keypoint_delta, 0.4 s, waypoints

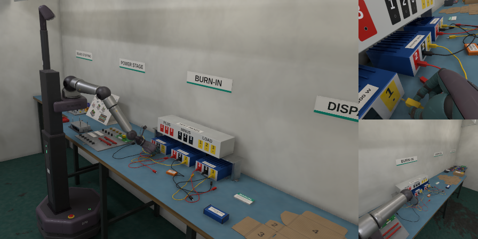R -112 853 1931, 45 71 53, 76 0 -65, 1, tips 16 35 124, 16 59 126, 7 45 63, -10 44 56, -22 42 51. Base. Camera 887, 2 29 96, 100 -5 0

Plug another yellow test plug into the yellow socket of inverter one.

R500499501503500498496500504t502510497i501489496r500499501l500500500 B500500500
